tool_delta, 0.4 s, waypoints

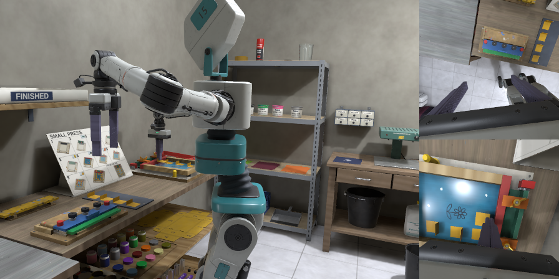R -281 423 1969, 0 100 0, -91 0 41, 0. L -311 196 1036, 0 100 0, 7 0 100, 128. Base. Camera 1275, 0 15 99, 100 -3 0

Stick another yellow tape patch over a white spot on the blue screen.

R505505522500500500500 L500500500 B500500500
